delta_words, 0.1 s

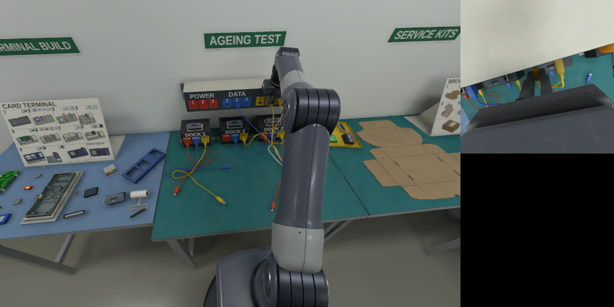R 187 427 718, -3 95 32, 100 0 10, 13. Base. Head -6 47. Camera 654, 0 73 68, 100 0 0

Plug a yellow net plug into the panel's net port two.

R left 2 up 1 away 16 tipaway 2 close 13 B500500500
